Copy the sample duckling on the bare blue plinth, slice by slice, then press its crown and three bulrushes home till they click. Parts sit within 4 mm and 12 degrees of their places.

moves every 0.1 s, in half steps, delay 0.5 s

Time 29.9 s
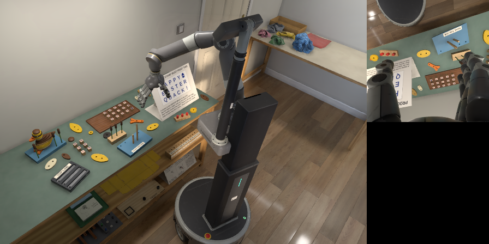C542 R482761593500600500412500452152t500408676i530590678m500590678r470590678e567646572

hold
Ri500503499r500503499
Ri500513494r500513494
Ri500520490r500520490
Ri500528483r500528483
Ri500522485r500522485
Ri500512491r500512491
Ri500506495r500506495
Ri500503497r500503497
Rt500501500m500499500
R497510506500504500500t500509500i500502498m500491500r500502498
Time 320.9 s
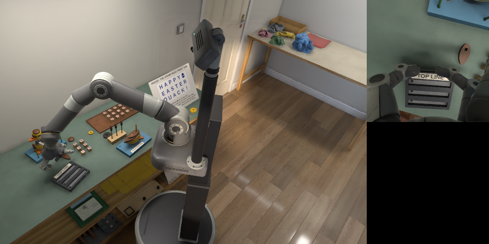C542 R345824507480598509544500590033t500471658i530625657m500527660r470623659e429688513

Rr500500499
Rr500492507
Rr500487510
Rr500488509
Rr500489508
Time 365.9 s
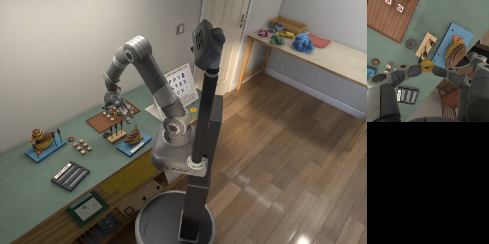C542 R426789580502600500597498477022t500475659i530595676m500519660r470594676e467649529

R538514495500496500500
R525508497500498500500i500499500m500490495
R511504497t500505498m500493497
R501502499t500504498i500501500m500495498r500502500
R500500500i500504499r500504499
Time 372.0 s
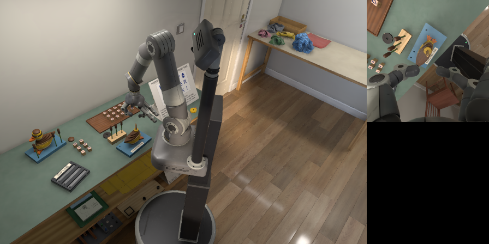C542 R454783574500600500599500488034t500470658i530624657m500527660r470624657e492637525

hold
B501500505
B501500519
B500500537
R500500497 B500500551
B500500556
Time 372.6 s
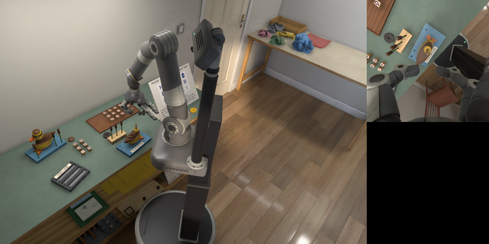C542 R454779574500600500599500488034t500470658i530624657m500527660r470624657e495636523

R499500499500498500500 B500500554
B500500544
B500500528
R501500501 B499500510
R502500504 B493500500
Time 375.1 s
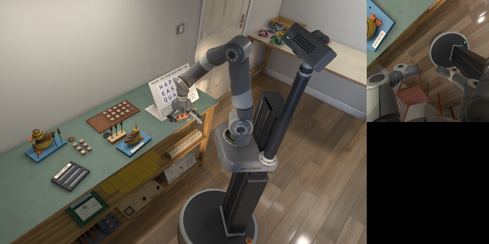C542 R525779565500600500599500513034t500470658i530624657m500527660r470624657e576636524

B500500494
B501500485
B500500475
R501498501500502500500 B500500465
R501500501 B500500457
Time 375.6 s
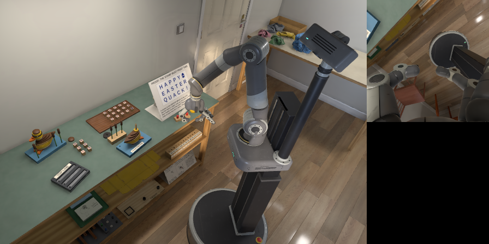C542 R541779567500600500599500513034t500470658i530624657m500527660r470624657e593636526

B500500449
B500500442
B500500435
B500500430
B500500427
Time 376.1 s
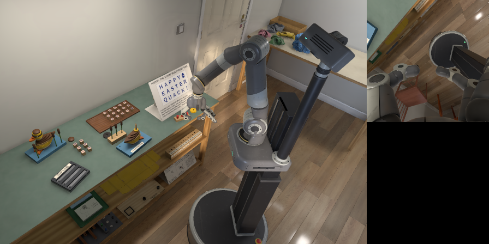C542 R545779573500600500600500505034t500470658i530624657m500527660r470624657e593636529

R501500501 B500500424
B500500421
B500500420
B500500420
B500500421
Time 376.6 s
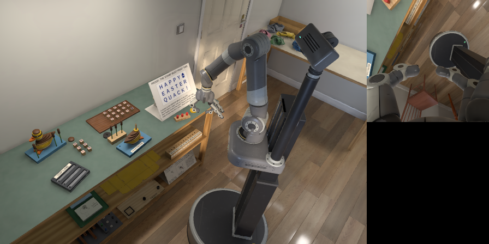C542 R559779591500600500598500482034t500470658i530624657m500527660r470624657e596636537

B500500425
B500500429
B500500434
B500500440
B500500446
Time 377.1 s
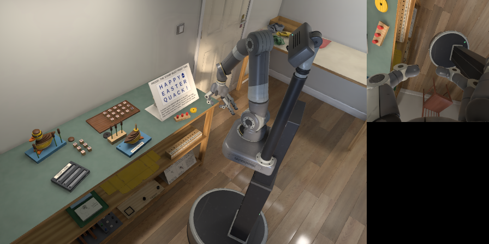C542 R584779609500600500588500453034t500470658i530624657m500527660r470624657e603636547

R499498499 B500500454
B500500463
B500500472
R499500501 B500500480
B500500490
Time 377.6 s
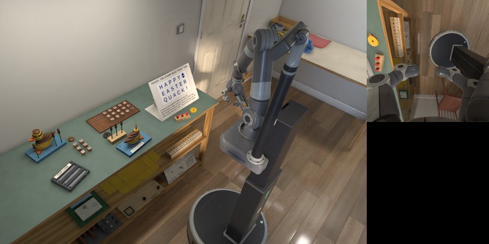C542 R609779619500600500573500432034t500470658i530624657m500527660r470624657e611636554

R497500500 B504500497
B513500500
B525500501
B536500500
B546500499
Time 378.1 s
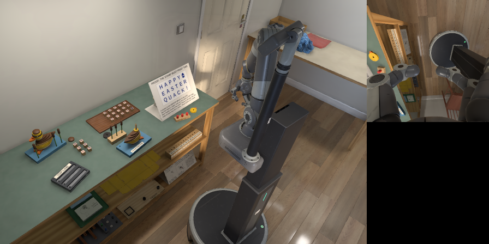C542 R622779621500600500563500423034t500470658i530624657m500527660r470624657e616636556

B554500499
B560500499
B563500499
B563500499
R501500499 B560500499
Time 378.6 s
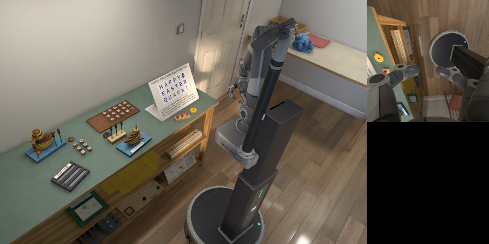C542 R616779629500600500563500422034t500470658i530624657m500527660r470624657e609636564

B555500499
B548500499
B539500499
B528500499
B516500500
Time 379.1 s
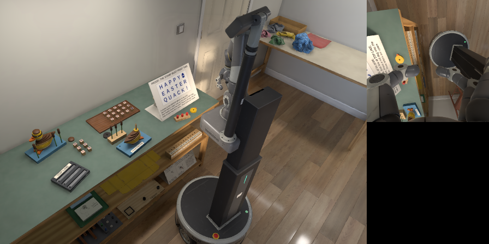C542 R596779654500600500563500422034t500470658i530624657m500527660r470624657e589636589

hold
hold
hold
hold
hold
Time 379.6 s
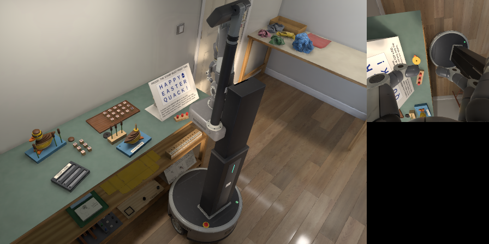C542 R581779673500600499562499422034t500470658i530624657m500527660r470624657e574636608

hold
hold
R479496505499488501500t500496500m500505500
R455492512499476501500
R434488517497468500500m500504500
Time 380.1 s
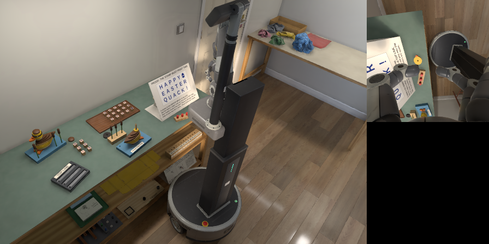C542 R580779674500600500562500422034t500470658i530624657m500527660r470624657e573636609

R420486520496460502500
R410484525494454503500
R404484525494450503500
R402484525494448503500
R400484527494448503500
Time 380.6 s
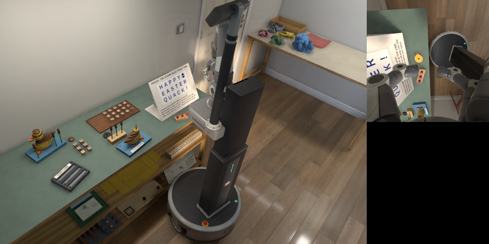C542 R576778675500600499569500428039t500468658i530624657m500530660r470624657e573636609

R400482527494448500500
R400482527494448500500
R399484525496450502500
R402484525496450502500
R402486525497448500500
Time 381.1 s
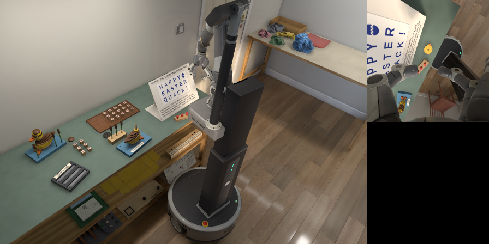C542 R551774681500600494593498465042t500467658i530624657m500532660r470624657e566638614

R400490527497448500500
R399494525497448500500
R400498527500450500500
R400504524501450501500
R403514524501450501500
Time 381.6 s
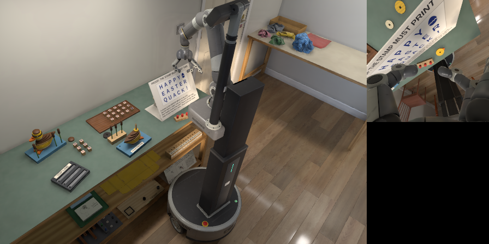C542 R524769689505599490599497514042t500467658i530624657m500532660r470624657e555644622

R416538522501456501500
R434566517501466501500
R458586510500478503500e468550539
R478598506501488501500e477548536
R490602504501494501500
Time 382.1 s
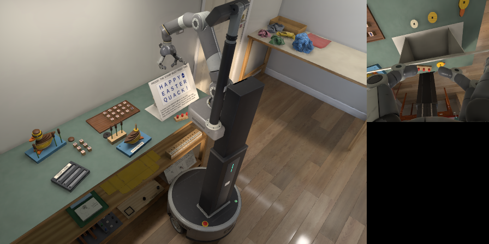C542 R496768696510599492580497560042t500467658i530624657m500532660r470624657e542653632

R493604502501496501500
R493604502
R494602503501498501500
R497594503
R499584501503498503500
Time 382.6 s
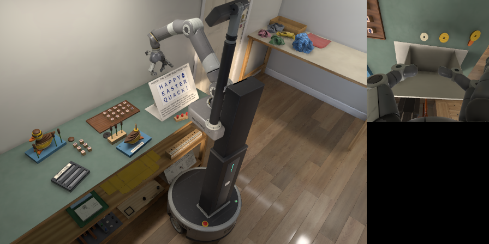C542 R480786700512599495559497580042t500467658i530624657m500532660r470624657e531668642

R499570501
R499554501501500501500
R501538501
R501526501
hold
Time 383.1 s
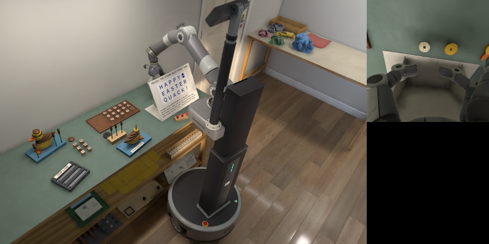C542 R478814700513599495556497583042t500467658i530624657m500532660r470624657e523684649

R500502500
hold
hold
hold
hold
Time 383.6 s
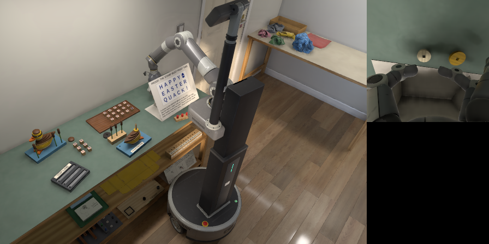C542 R477828701512599496556497583042t500467658i530624657m500532660r470624657e520692652

hold
R503500500
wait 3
R498506496500486500500
R496512493500474500500
R497514492500472500500
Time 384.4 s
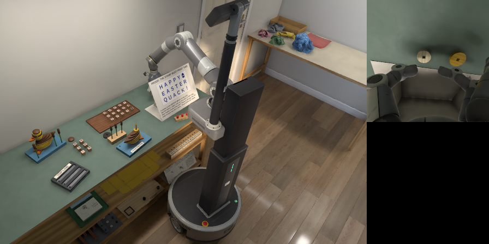C542 R477828701512599496556497583042t500467658i530624657m500532660r470624657e520692652

R496514493500472500500
R497516492500472500500
R498516493500474500500
R498520496500484500500
R500526500
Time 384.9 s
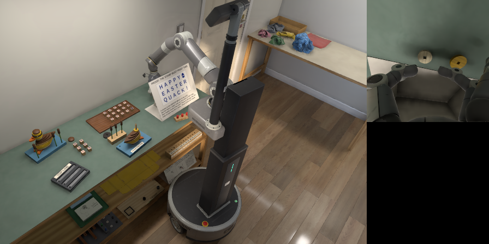C542 R477830700512599497545497589042t500467658i530624657m500532660r470624657e520693652

R500528500
R500524500
R500520500
R500514500
R500508500
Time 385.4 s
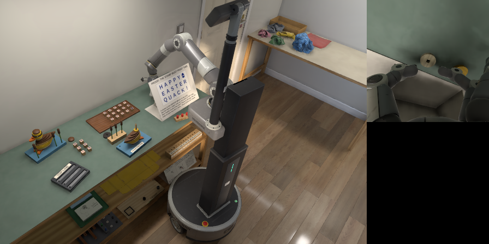C542 R476835698513599500525497597042t500467658i530624657m500532660r470624657e519695652

hold
hold
Rt500507500m500496500
Rm500495500
Rm500495500
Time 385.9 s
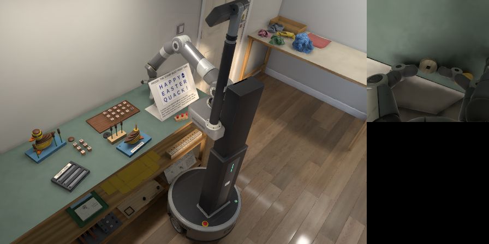C542 R476841698513599500526497597042t500467658i530624657m500532660r470624657e518699653

Rm500495500
Rt500502500m500495500
Rt500499499i500499501m500497499r500499501
Rt500500498i500493506m500495497r500493506
Rt500501498
Rt500503498i500492506m500495498r500492506
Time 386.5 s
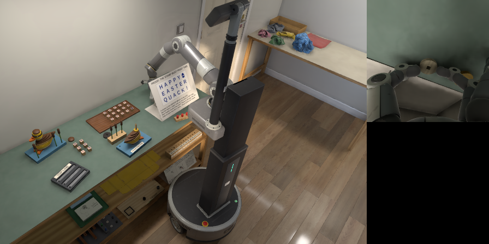C542 R476841698512599500526497597032t500472658i530624657m500527660r470624657e518700653

Rt500504499i500492506r500492506
Ri500492506r500492506
Ri500492505r500492505
Ri500492505r500492505
Rt500504498m500494498r500492505
R496496496t500506497i500492504m500490496r500492505e507500507
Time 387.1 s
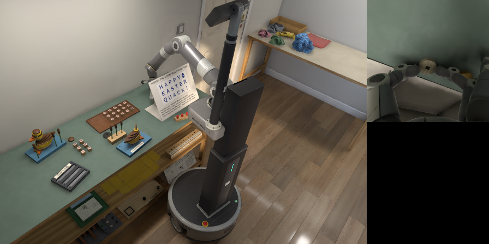C542 R476841698513599500526497597032t500471658i530616664m500526660r470616664e518700653

R491490492t500507497i500492504m500489496r500492505e507494504
R486480489i500492504r500492505e501488496
R476470485i500493504r500493504e495484487
R458464474
R443462465i500496502m500489495r500497501
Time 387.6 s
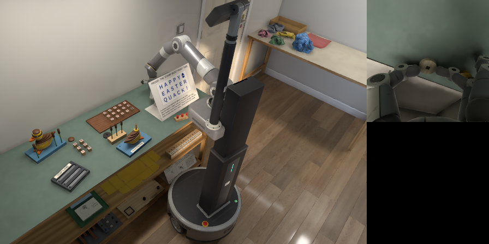C542 R476840699513599501526496597031t500471658i530607670m500526660r470609669e517699653

R427464455
R415464447r500497501
R414466440
R415466438
R416466437
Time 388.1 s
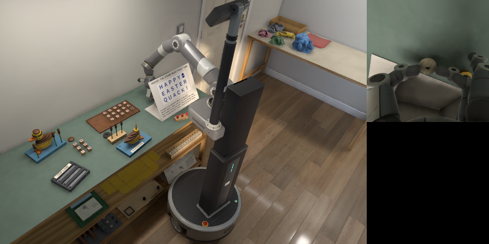C542 R468833693512599500526497597031t500471658i530596676m500526660r470599675e517696651

R419468434
R425468428
R430468423
R437466418
R445466412500502500500
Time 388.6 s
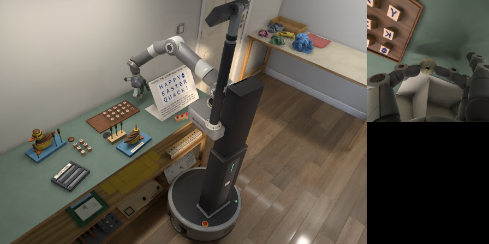C542 R446823678513599500526497597031t500471658i530595676m500526660r470596676e507696640

R458466408e488482458
R472468402
R489466398
R500466395
R514466398
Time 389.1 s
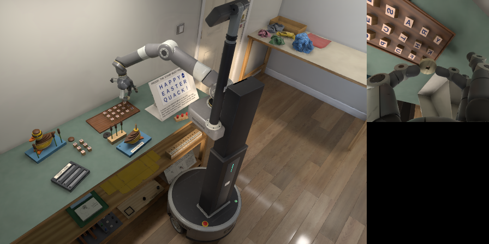C542 R426814657513599500526497596031t500471658i530595676m500526660r470596676e498697627

R527466402
R537464403
R544466404
R551466408499502499500
R554466411
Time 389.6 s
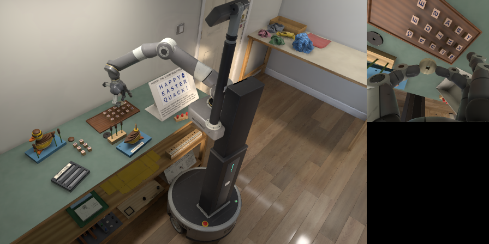C542 R422805629512599500527496596031t500471658i530595676m500526660r470596676e496688614

R557468414e540448469
R560472416
R559480421
R553488429
R545498441
